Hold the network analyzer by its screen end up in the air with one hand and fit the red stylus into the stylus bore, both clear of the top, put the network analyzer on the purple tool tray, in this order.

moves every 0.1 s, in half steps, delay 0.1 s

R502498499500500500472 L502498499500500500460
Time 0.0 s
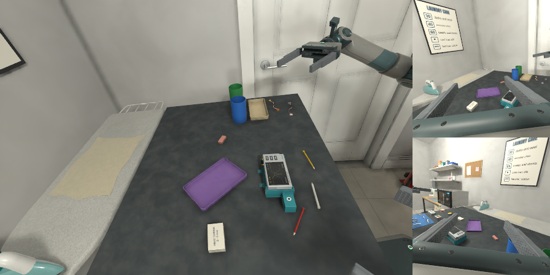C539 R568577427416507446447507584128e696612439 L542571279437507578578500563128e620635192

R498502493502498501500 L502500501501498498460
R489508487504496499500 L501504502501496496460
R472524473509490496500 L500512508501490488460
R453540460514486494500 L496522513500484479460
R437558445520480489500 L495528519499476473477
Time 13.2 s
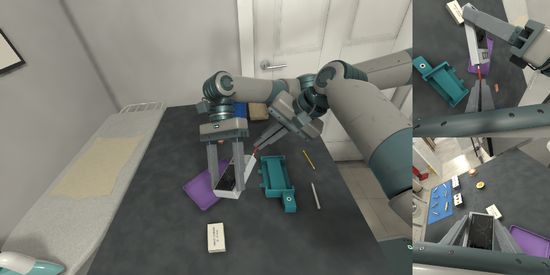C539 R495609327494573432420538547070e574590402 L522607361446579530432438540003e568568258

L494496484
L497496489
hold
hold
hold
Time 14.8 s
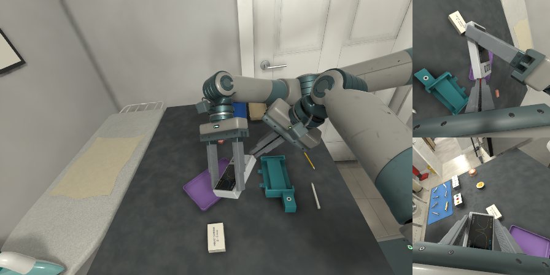C539 R495609327494573432420538547070e574590403 L517607354446579530432438540003e567569251

hold
hold
hold
L504498499
L509498507503500503500
L515498519507500506500
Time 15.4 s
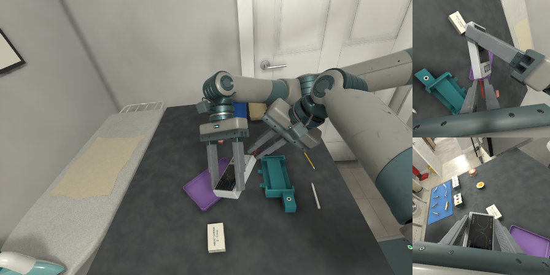C539 R495609327494573432420538547070e574590403 L517607354446579530432438540016e567569251

L524496538511500513500
L534496555513500518500
L537496560514500523500
L534496555512500522500
L523492542510500517500
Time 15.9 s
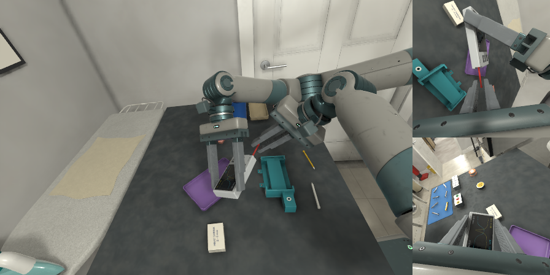C539 R495609327494573432420538547070e574590403 L521607361440572535438430536016e569572254

L511488526507500512500
L498484514e500494506
L491482504
hold
L496490499
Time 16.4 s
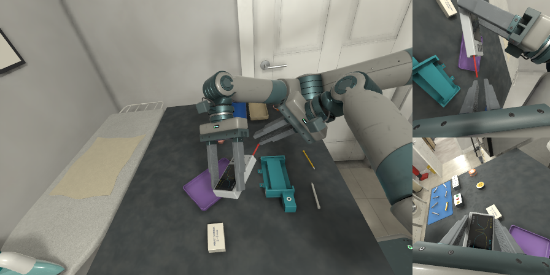C539 R495609327494573432420538547070e573590402 L523605367434565538444424532016e569574258

hold
hold
hold
L499496489
L493494479
L487494467
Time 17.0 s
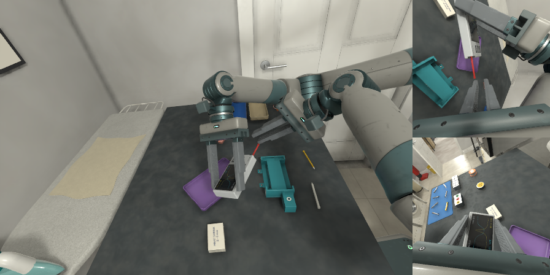C539 R495609327494573432420538547070e573590402 L522604367434565538444424532016e569573258

L482494460
L480496455
L476498452
L476498452
L477498456
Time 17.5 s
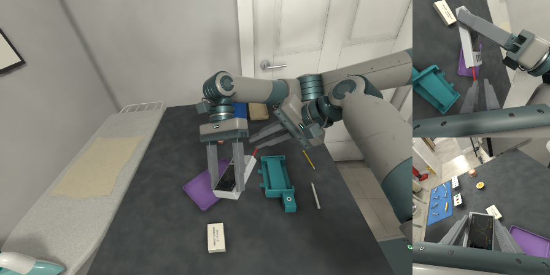C539 R495609327494573432420538547070e573590402 L518603361434564539444424532016e568573251

L482498462
L484498468
L489498474
L493498481
L496498486e498494491
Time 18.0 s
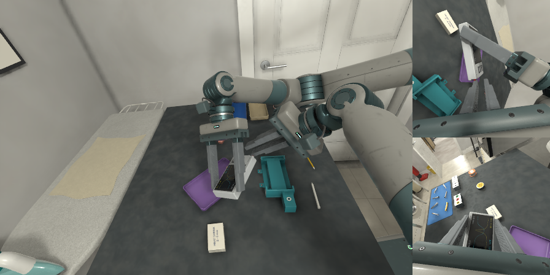C539 R495609327494573432420538547070e574590402 L515603354434564539444424532016e568574245

hold
hold
hold
L504498501
L512496508
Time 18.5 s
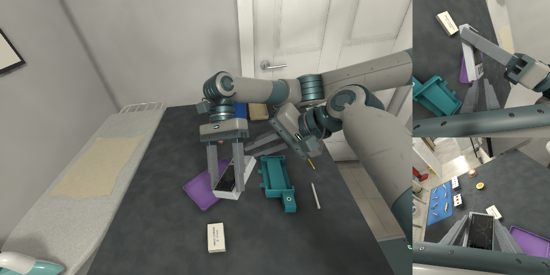C539 R495609326494573432420538547070e573590402 L514603353434565539444424532016e567573243

L530490504
R503496503502500501500 L548484491
R496500505504502501500 L560476459
R485506515505504504500 L564470422e497494430
R468516531507508510500 L564466398e499490410
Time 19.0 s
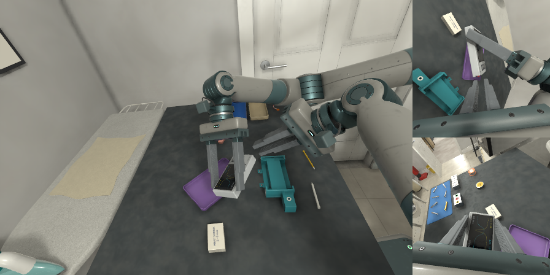C539 R495610328494573432420537548070e574590403 L521601351434564538444423532016e567573243

R450528550512514516500 L563464389e501488401
R435538569517518521500 L559466394e505488404
R423546582520522524500 L554470405e507490417
R420552583521522527500 L544476427e507492433
R426556577521524527500 L532482447e506496456
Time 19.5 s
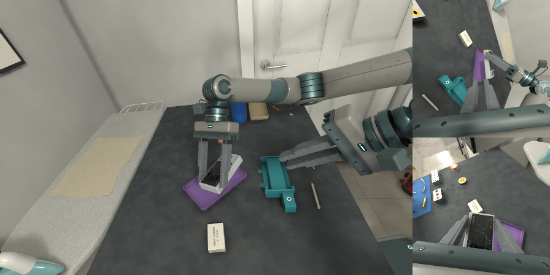C539 R483617340478578441422522558070e575590405 L533595331434564539445423532016e568571224

R443562561520522524500 L519490470e503494474
R463566543519520522500 Le502498486
R481556524514516516500
R493544510509510513500
R498522501506506508500 L503498497
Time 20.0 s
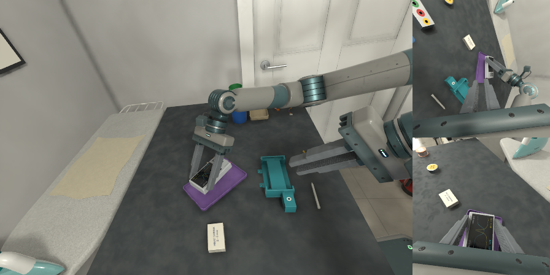C539 R473630350459579455429503570070e579594408 L535593326434564538444424532016e568570219

hold
hold
hold
hold
R504508499
R504520499500500500500
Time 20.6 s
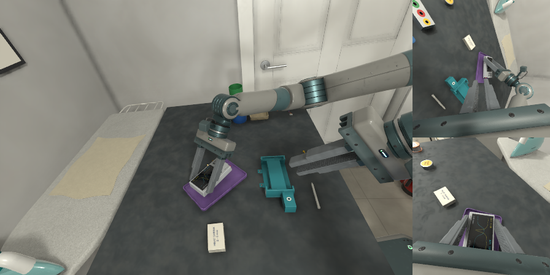C539 R472632350456579457430500571070e580597409 L535593325434565538444424532016e568570219

R504528499
R504528499
R502522499
R502516499
R502510499
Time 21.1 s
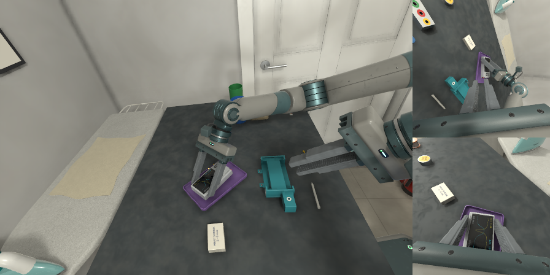C539 R473637350456579457430500571070e581599408 L535593326434565538444424532016e568570219

hold
hold
hold
R502502499500500500510
hold
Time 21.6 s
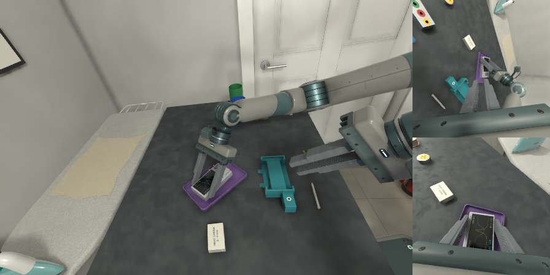C539 R473639350456579457430500571070e582600408 L536593325434564538444424532016e568570219

hold
hold
R504494499
R504486499
R506472502
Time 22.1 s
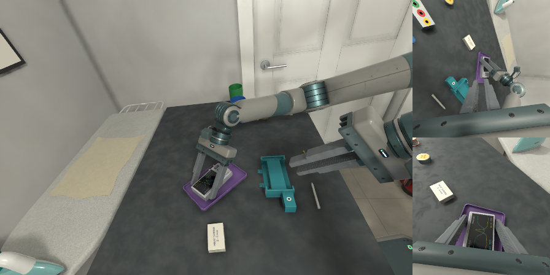C539 R473639350456579457430500571080e582600408 L535593325434565538444424532016e568570219

R509448507
R512428516
R518414538
R526410562
R531416575
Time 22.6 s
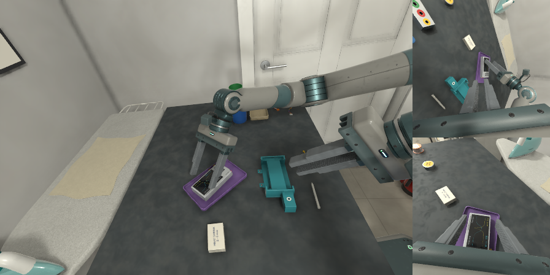C539 R474628354456579457430500572080e582596411 L535593325434564538444424532016e568570219

R532424578e520460554
R526440563
R518456545
R512476522
hold
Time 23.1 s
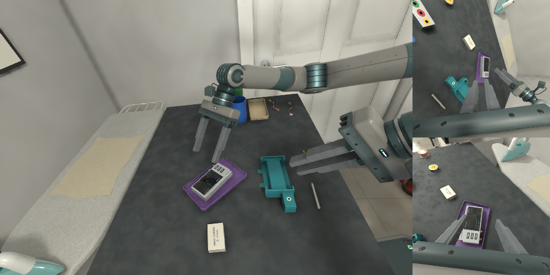C539 R479615368456579457430500572080e586589422 L535593326434565538444424532016e568570218

R504494501
hold
hold
hold
hold
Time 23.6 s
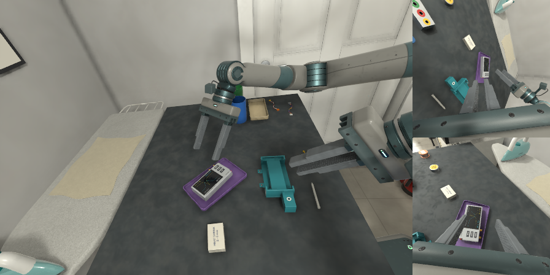C539 R480614368456579457430500571080e586589422 L535593326434565538444424532016e568570218

hold
hold
hold
hold
hold
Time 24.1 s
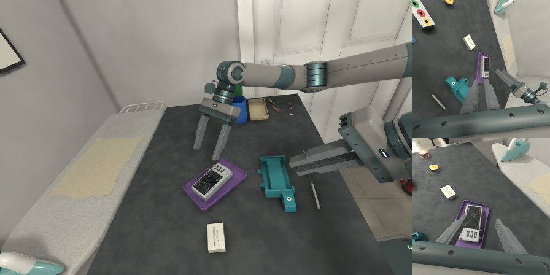C539 R480614368456579457430500571080e586589423 L535593326434565538444424532016e568570218

done
